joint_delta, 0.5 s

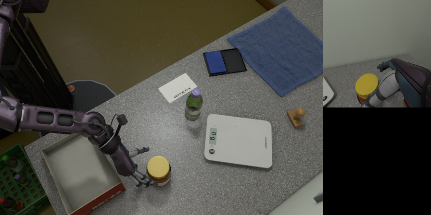R joints 56 92 -87 97 13 -39 159, 461 -557 122, 73 8 -68, 11 -99 0, 81, tips 13 -11 103, 20 89 104, 5 90 105, -8 34 56, -18 32 50. Torso joints 778. Camera 505 -807 958, 0 46 -89, 100 -1 -1

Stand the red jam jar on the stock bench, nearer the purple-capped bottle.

R491442499441484502514494t500509502i500494501m500495500r500500500l501500500
